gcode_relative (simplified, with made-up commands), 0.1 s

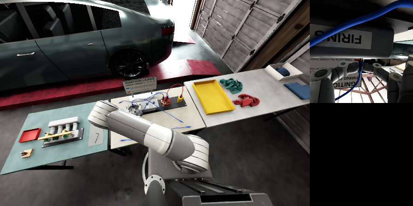R 518 352 822, 89 38 -25, -39 92 -2, 5, tips 0 -18 157, 30 122 160, 0 11 160, -30 126 155. Base. Camera 9 155 1653, 54 -2 -84, -3 -100 0

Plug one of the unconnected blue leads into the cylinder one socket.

G91 G1 X0.0 Y0.0 Z0.0 A0.0 B0.0 C0.0 S0.0
